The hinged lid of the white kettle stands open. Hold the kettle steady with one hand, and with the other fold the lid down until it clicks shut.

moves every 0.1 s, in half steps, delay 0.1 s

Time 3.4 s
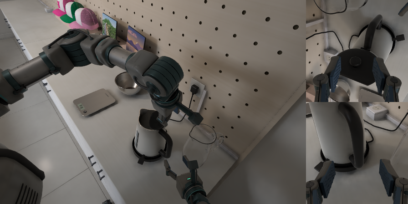C544 R531647323474537589596500528065e496657218 L520601339520593532433536435048e445559369

R484526559 L495540531
R483524560499502497500 L492538532501502498500
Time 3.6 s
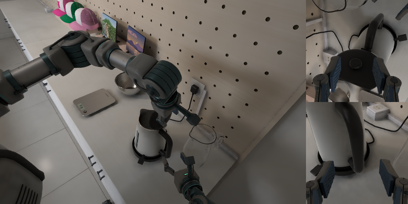C544 R529651329474537589596500528065e496658222 L520605342519593532433536435048e444561371

R482520553e489504543 L491532529
R483514545501502498480 L492526523
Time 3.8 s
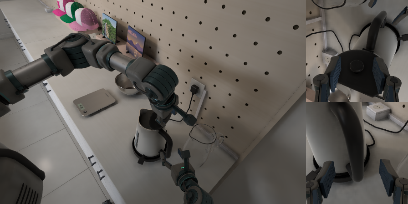C544 R527654337475538589596500528065e494659229 L519611346520593532433537436048e442565374

R487510532 L493520514
R491506520 L496512509
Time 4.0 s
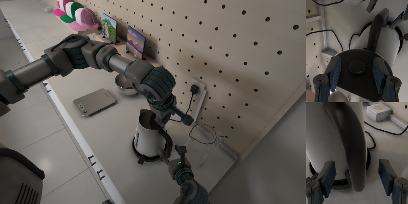C544 R526656341475537589596500527050e493659231 L518614348520593532433537435048e441567376

R496502509
hold
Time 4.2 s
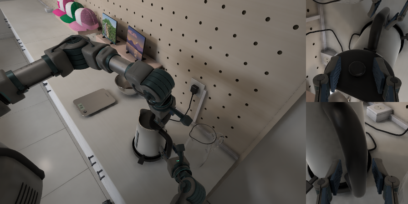C544 R526657342475537589596500527045e493659232 L518614349520593532433537436048e441567376

L496498498
R496496498500500500460 L496498498498500499471
R496496498500500500460
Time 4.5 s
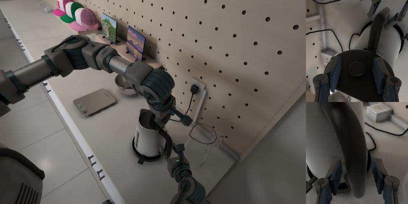C544 R526657342475537589596499527045e493659232 L518614348520593532433537436048e441567376

R498496499500500500460 L497496501
R498496499500500500466
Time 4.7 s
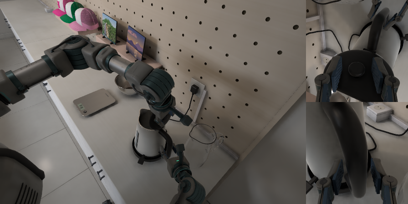C544 R525656342475537589596500527035e493659232 L518615348521593531433537435038e441567376

hold
hold
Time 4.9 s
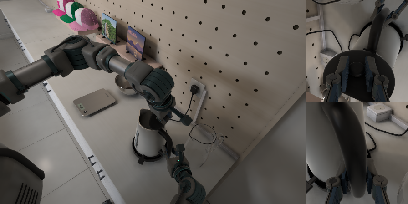C544 R526656342475537589596499527022e493659232 L518615348521593531433537435023e441567376

hold
hold
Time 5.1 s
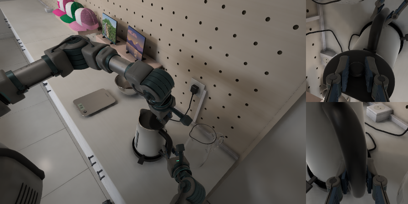C544 R526656342475537589596499527022e493659232 L518615348521593531433537435023e441567376

L490496507499498497500
L484496515496496494500
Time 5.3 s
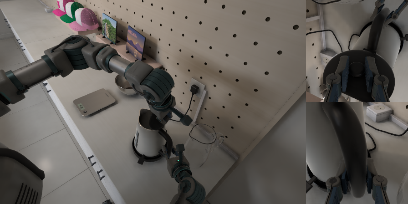C544 R526656342475537589596499527022e493659232 L518614348521593531433537435023e440567377

L479496521494492493500
L474498528493490492500
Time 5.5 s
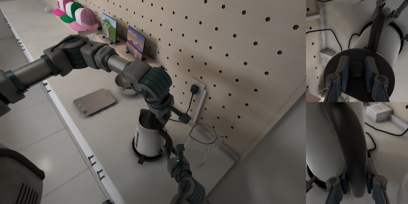C544 R526656342475537589596499527022e493659232 L517614350522593530435537434023e439568378

L473504529489488490500
L472508531488488492500
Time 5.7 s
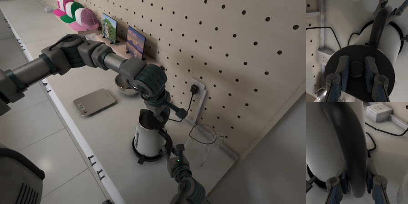C544 R526656342475537589596499527022e493659232 L515614353524593528439537430023e435568381

L473512529487488494500
L474516528486488493500
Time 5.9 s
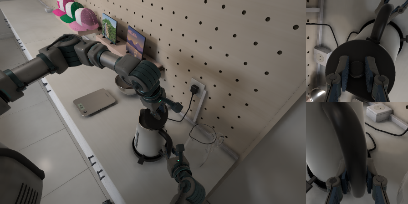C544 R526656342475537589596499527022e493659232 L511616357526594524445535424023e428571387

L475520526485488495500
L478522523486490496500
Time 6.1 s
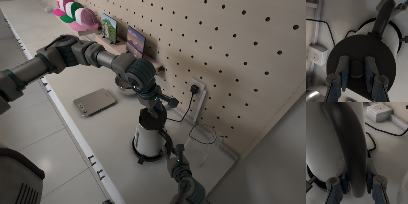C544 R526656342475537589596499527022e493659232 L510618359527594520448532421023e426573388

L481522517486492496500
L484522515487492499500
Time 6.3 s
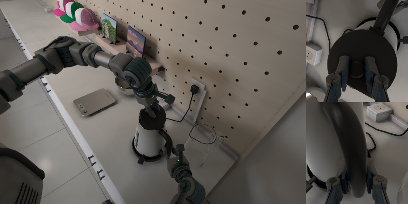C544 R526656342475537589596499527022e493659232 L507620362528595516452528417023e422576391

L486520511489494499500
L489518508489494499500
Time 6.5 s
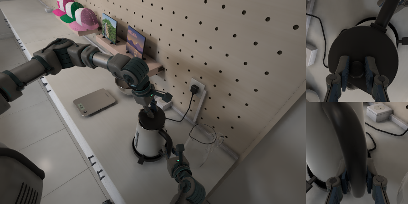C544 R526656342475537589596499527022e493659232 L506623364528595511454524414023e419578392

L490514507491496500500
L492510503494498499500
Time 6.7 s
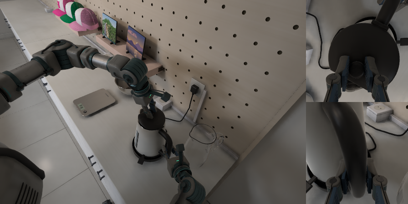C544 R526656342475537589596499527022e493659232 L505626365529596508456520412023e417580393

L495506502495498497500
L495504502495498497500
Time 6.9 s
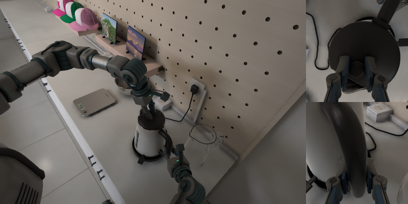C544 R525656342475537589596499527022e493659232 L505627365529596505457518411023e415582394

hold
hold
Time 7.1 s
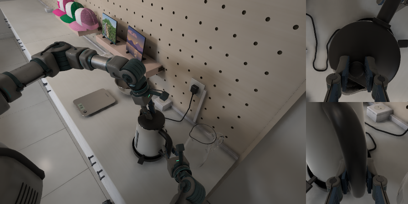C544 R525656342475537589596499527022e493659232 L504628365530595503458516411022e414583394

L498498499500500500500
hold
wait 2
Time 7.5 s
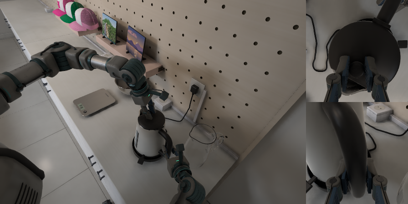C544 R525656342475537589596499527022e493659232 L505628365531595503458516411022e414583394

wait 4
R498496499499500502531 L498498499500500500521
hold
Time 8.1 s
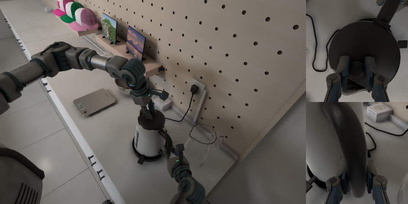C544 R525656342475537589596499527022e493659232 L505628365531595503458516411022e414583394

hold
R498498499
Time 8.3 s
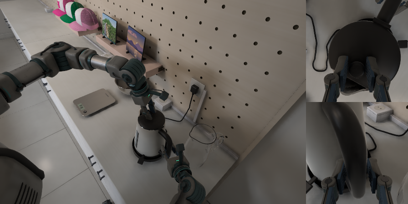C544 R525656342475537589596499527040e493659232 L504628365530595503458516411033e414583394

R498498499500500500509 L499496497500500500509
R501492489 L495486497
